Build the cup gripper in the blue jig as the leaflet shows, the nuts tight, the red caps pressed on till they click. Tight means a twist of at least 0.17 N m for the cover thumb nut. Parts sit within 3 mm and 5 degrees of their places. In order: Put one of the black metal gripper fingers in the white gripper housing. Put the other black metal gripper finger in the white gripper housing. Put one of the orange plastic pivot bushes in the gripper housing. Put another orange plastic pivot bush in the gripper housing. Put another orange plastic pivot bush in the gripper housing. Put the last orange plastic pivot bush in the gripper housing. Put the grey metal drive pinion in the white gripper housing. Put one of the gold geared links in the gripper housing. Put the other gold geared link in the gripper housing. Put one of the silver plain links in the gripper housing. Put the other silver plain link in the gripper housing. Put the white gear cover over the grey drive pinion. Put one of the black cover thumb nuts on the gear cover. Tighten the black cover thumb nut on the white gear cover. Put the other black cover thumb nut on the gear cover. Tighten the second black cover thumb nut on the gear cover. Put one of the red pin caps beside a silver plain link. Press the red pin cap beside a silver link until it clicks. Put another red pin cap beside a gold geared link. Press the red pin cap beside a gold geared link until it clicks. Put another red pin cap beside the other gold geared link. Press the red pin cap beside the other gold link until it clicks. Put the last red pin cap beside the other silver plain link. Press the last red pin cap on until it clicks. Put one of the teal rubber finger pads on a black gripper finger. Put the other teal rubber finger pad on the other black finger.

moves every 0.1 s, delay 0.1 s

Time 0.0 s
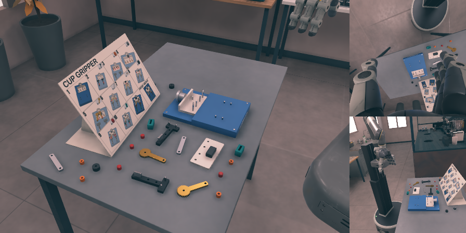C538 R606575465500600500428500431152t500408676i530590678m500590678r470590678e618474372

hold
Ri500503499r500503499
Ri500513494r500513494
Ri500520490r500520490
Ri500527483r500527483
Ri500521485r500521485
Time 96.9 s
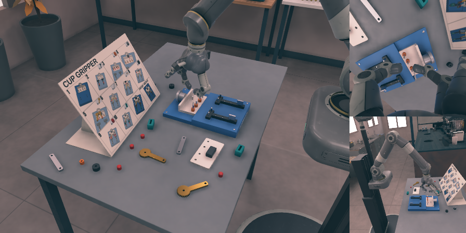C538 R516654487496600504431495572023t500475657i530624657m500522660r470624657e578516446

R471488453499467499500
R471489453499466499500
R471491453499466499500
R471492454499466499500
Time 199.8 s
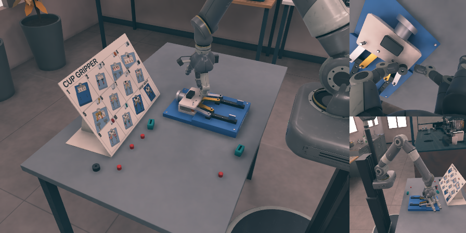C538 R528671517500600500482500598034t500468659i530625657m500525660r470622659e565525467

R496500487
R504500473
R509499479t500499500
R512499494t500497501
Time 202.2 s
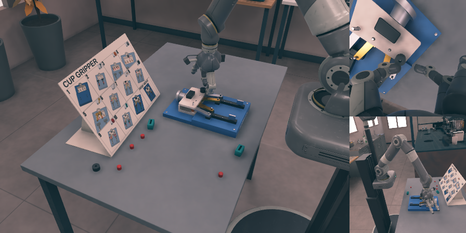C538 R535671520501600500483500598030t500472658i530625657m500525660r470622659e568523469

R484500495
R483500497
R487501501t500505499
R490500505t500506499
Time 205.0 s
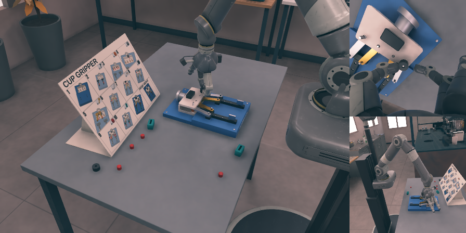C538 R531670517500600500482500598034t500468659i530625657m500526660r470622659e567524468

R489500505t500507498
R487500503t500509498
R491500495t500510497
R499499479
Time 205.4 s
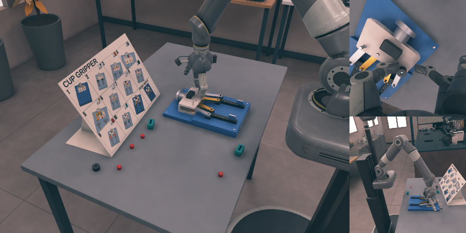C538 R525671517500600501483500598030t500472658i530625657m500526660r470622659e564525467

R507499473t500502499
R511499486t500497501
R511501500
R511501504t500497501m500499500
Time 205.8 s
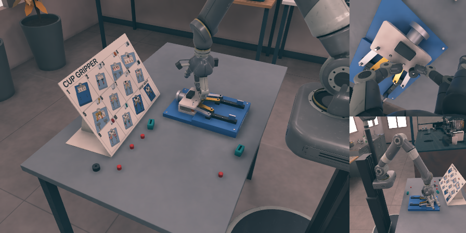C538 R528670510500600501482499598027t500476657i530625657m500526660r470622659e566522464

R511501503
R510500501
R510501499m500495499
R510501497m500494498
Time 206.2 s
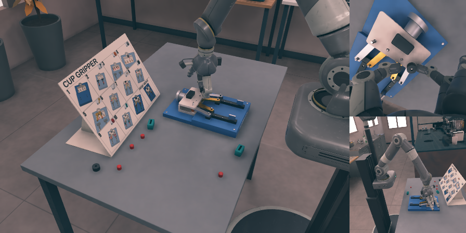C538 R531670512500600501482499598033t500473658i530625657m500530661r470622659e567522465

R511500497m500493498
R512500498m500492497
R510500499m500491497
hold
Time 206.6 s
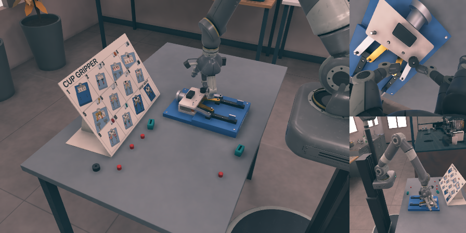C538 R536670512500600500483500598031t500472658i530625657m500527661r470622659e570520465

R501500500m500498500
Rm500503501
hold
R499500509m500503501
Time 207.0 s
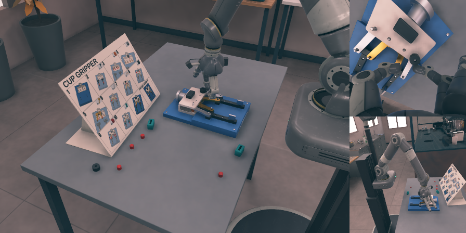C538 R537670511500600500483500598026t500473658i530625657m500522659r470622659e570520465

R497500524
R494500525
R490500512m500501500
R488500500
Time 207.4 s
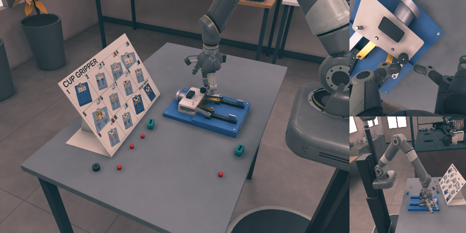C538 R535671519500600500483500598029t500472658i530625657m500525660r470622659e569523469

R487499495
R484500495
R482500497
R486501501
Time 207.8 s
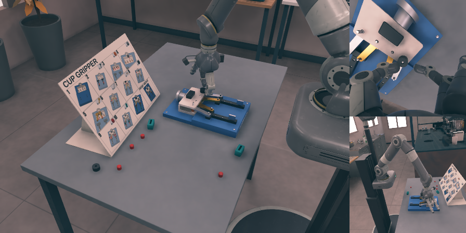C538 R533670517500600500482500598033t500468659i530625657m500525660r470622659e568523468

R489500505t500506498
R489500505t500507498
R487500504
R491500495t500508497
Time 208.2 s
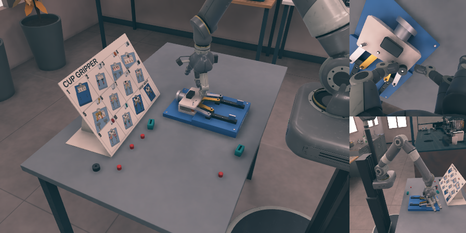C538 R527671517500600500483500598033t500469659i530625657m500525660r470622659e564525468

R500499478t500507497
R508499473t500501499
R512499486t500498501
R512501500t500497501
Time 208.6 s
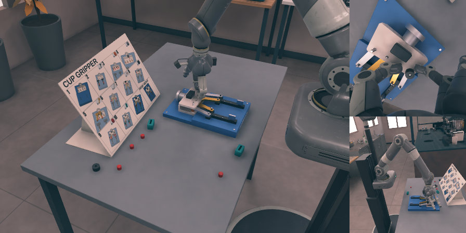C538 R527670510500600501483499598026t500476656i530625657m500526660r470622659e565523464

R511501505
R511501503
R510500501m500496499
R510501499m500494499
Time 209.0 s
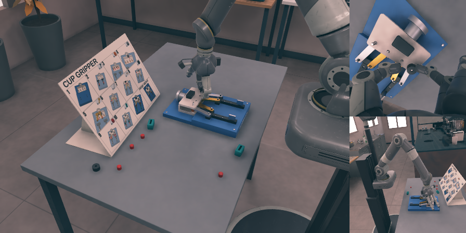C538 R531670512500600501482499598033t500473657i530625657m500530661r470622659e567522465

R510501497
R510500497m500492498
R512500498
R510500508m500491497
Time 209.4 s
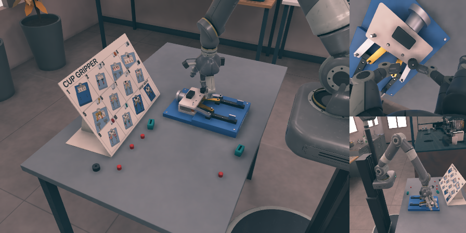C538 R534670512500600500483500598033t500473657i530625657m500530662r470622659e569521465

R503500524m500493497
R495500526m500499500
R489501512m500503501
R488500499m500504501
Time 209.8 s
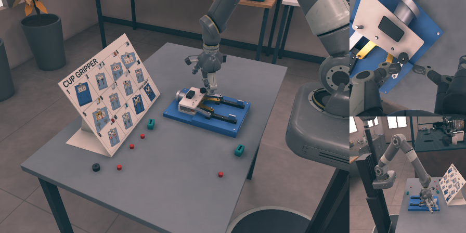C538 R535671520500600500483500598026t500472658i530625657m500522659r470623659e569523469

R487499495m500503501
R484500495t500501500
R483500498
R487501502
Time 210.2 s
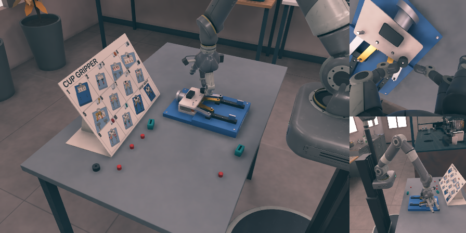C538 R533670517500600500482500598033t500469659i530625657m500525660r470623659e568523468

R490500505t500506499
R489500505t500507498
R487500504t500508498
R491500495t500509497
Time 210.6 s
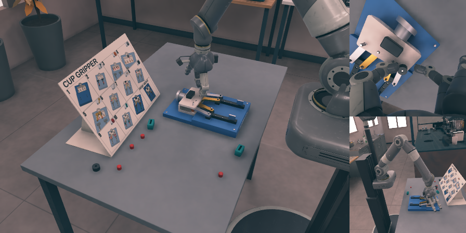C538 R527671517500600500483500598033t500469659i530625657m500525660r470623659e564525467

R500500478
R508500473t500500499
R511499486t500497501
R511500500
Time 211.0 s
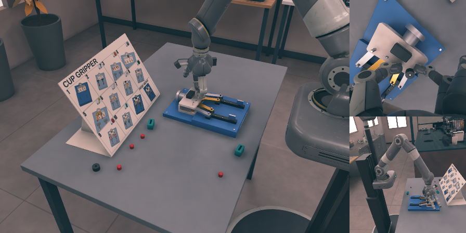C538 R527670510500600501482499598027t500475657i530625657m500525660r470623659e566522463

R511501505
R513501504
R512500502m500497499
R511500500m500495498
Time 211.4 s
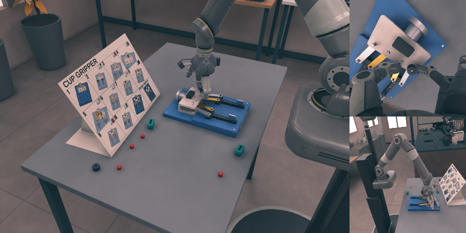C538 R530670511500600501482499598033t500473658i530625657m500529661r470623659e567522464

R511501497m500494497
R511501496m500493497
R512500498m500492497
R511500500m500491497
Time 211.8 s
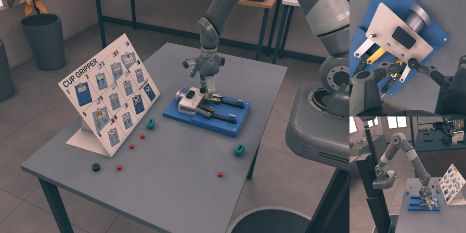C538 R534671512500600501483499598034t500472658i530625657m500530661r470623659e569521465

Rm500492498
R501500500m500499500
Rm500503501
hold
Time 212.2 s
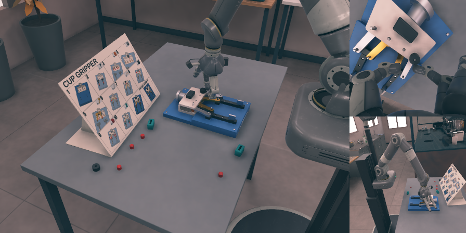C538 R537671511500600500483500598025t500472658i530625657m500521658r470623659e570520465

R499500509m500503501
R497500524
R494500526
R490500512
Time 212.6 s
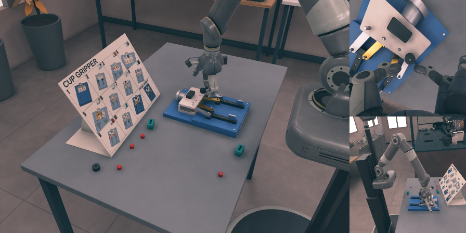C538 R536670516500600501483500598029t500472658i530625657m500525660r470623659e569522468

R488500499
R487499495
R484500495
R481500495
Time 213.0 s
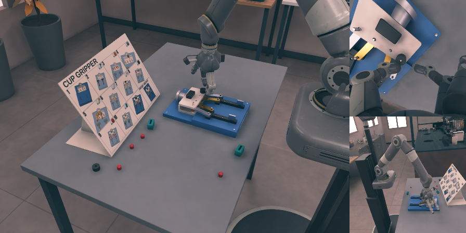C538 R535671519501600500482500598030t500472658i530625657m500525660r470623659e568524469

R478500496
R476500499
R480500503t500506498
R486500504t500507497
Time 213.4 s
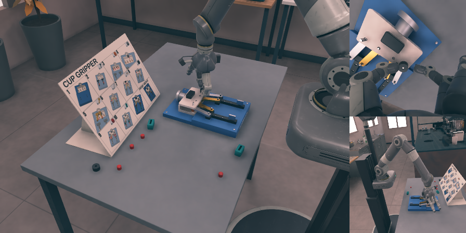C538 R529671517500600500481500598034t500467660i530625657m500525660r470623659e566524468

R493500498t500507497
R501499490
R509500488500492500500t500501500
R514499494500478500500t500498501
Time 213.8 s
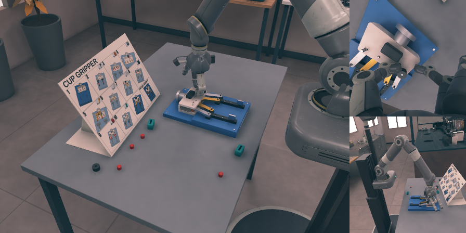C538 R526671516500600500482500598027t500474657i530625657m500525660r470623659e564525466

R513500499500465500500
R507500501499458500500
R503500501499461500500
R501500501500471500500
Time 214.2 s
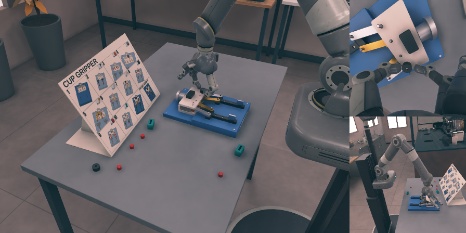C538 R531671514500600500439500579029t500473658i530625657m500525660r470623659e570523470

R500500500500483500500
R500500500500493500500
R500500500
hold
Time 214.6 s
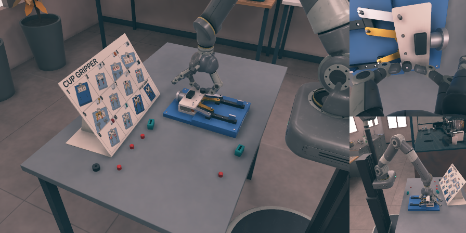C538 R531671515500600500418500557029t500473658i530625657m500525660r470623659e573523472

hold
Rt500505500m500495500r500502498
hold
Rt500505500
Rt500499500m500495500
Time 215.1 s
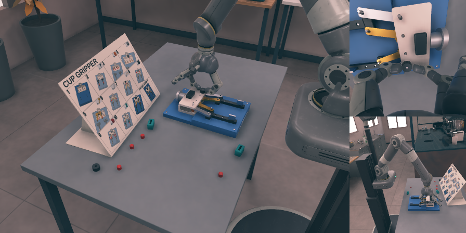C538 R531671514500600500418500557021t500476658i530625657m500521660r470622659e573522472

Rt500498500
Rm500499500
R500500500500507500500t500505497i500497503m500493496r500501499
R500500500500519500500t500511495i500493506m500485492r500498502
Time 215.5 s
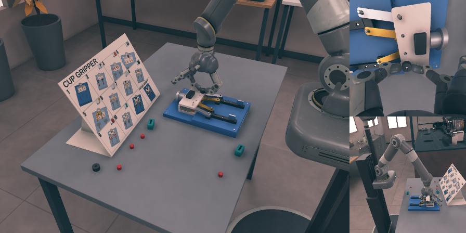C538 R531670515500600500421500561020t500475658i530625657m500518660r470622660e573522472

R500500500500531500500t500515493i500493506m500479488r500494505
R501500500500541500500i500492506r500492506
R501500500500546500500t500515493i500492506m500479488r500492506
R501500500500548500500i500492506r500494504
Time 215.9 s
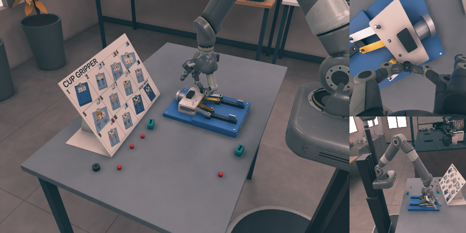C538 R531671515500600500459500591017t500477657i530616664m500517659r470613667e569523469

R500500500500546500500i500492505r500498501
R500501500501542500500i500492505
R500501500501538500500i500492505r500503498
R502502500500533499500i500492505m500477486
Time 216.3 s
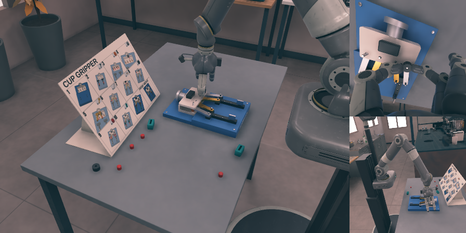C538 R530670515500600501530500595017t500478657i530605671m500518660r470604673e563523462

R503502499500523499500
R502502499500511500500e500500500
hold
hold
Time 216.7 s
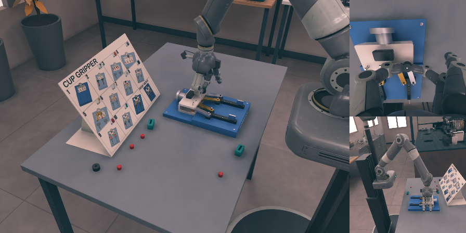C538 R531670515500600500550500586015t500478657i530600675m500517659r470605672e561524461

Rt500510495m500483491r500502499
R502501499t500503498m500494497r500501500
Rt500499500m500501500
R501502499t500498500m500502500
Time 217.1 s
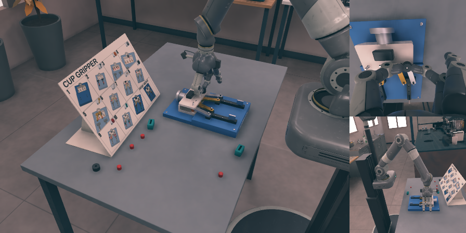C538 R531670515500600500550500586016t500478657i530600675m500517659r470606671e562524461

Rt500497500m500503500
Rt500495500m500504500
R501501500t500494501i500512493m500507500r500509494
Rt500497501i500518488m500506501r500514489
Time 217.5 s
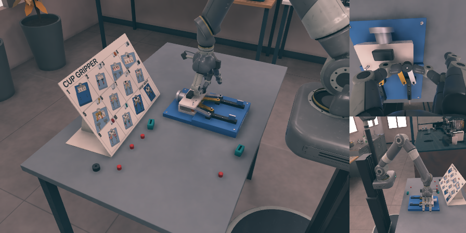C538 R531670515500600500551500586024t500474657i530600675m500521659r470605672e562524461

Ri500518488m500503501r500511492
Ri500511491r500509493
R500499500i500508493r500508493
R500498500i500506495
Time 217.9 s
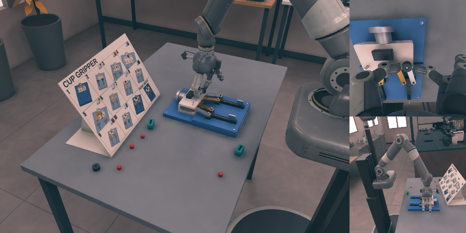C538 R531670515500600500550500586030t500472658i530620661m500526660r470621661e562524461

R500497500r500504496
R500493500r500505496
R499490499
R494489497
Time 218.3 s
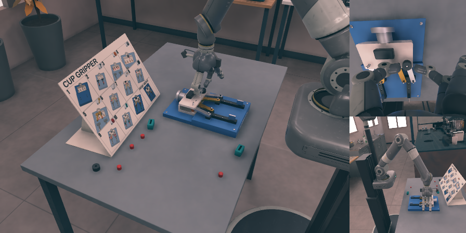C538 R531668515500600500550500587030t500472658i530625657m500526660r470622659e562523461

R488490493500499500500
R482491483500496500500
R478490471500493500500
R476488460500486500500
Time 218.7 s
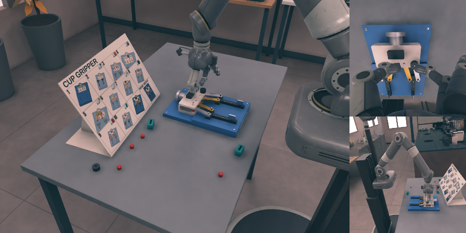C538 R525664509500600500547500588030t500472658i530625657m500526660r470625657e563521456

R475488452500478500500
R476489447500473499500
R477489446500471499500
R477490446499470500500
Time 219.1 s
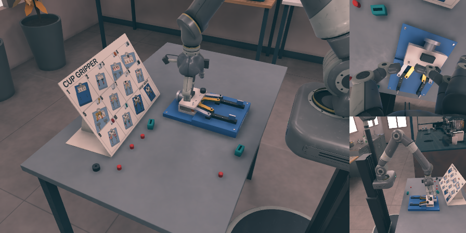C538 R514658484500600501508499600030t500472658i530624657m500526660r470625657e565515443

R477492447499468500500m500501500
R477493449499467500500
R475494449499467500500
R473495449500467500500
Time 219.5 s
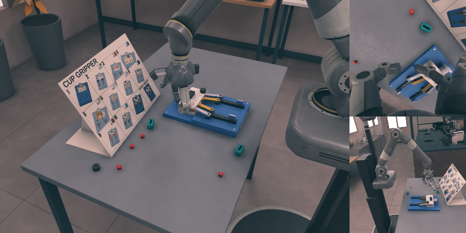C538 R505655464500600500464500593031t500472658i530624657m500526660r470625657e566513437

R472497451500467499500
R470498453499466499500
R467500455499466500500
R464503457499467500500
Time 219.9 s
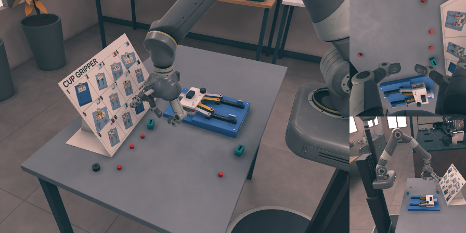C538 R492654442501600501422500563031t500472658i530624657m500526660r470625657e563515432

R460505459500468500500
R456508463500468501500
R453511467499469501500
R450515475499471500500
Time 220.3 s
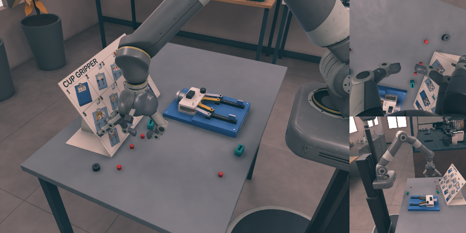C538 R474656424501600501401500517031t500472658i530624657m500526660r470625657e552523429

R446518481500473500500
R446521489500478501500
R449523496499484501500
R457523503499491502500
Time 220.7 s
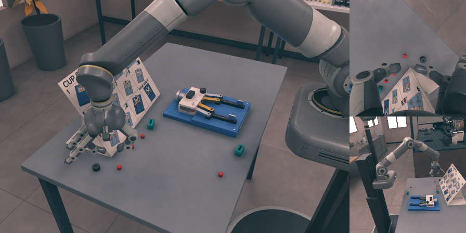C538 R451665416502600501402502479031t500472658i530624657m500526660r470625657e536541428

R466521507500497502500
R478515507
R488509506
R495504504
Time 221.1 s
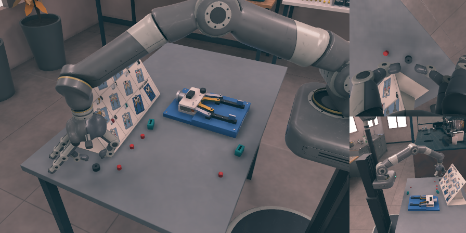C538 R438673418501600500404501474031t500472658i530624657m500526660r470625657e526559427

hold
hold
hold
R500506501
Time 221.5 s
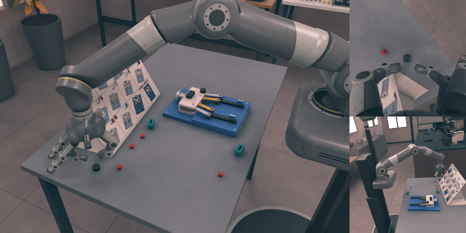C538 R437673418500600500403500474031t500472658i530624657m500526660r470625657e525560428

R500513501
R500520501
R500522500
R500518500
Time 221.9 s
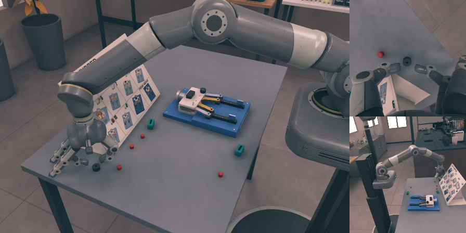C538 R437680419501600500403501474031t500472658i530624657m500526660r470625657e524564428

R501513500
R500508500
R500506500
hold
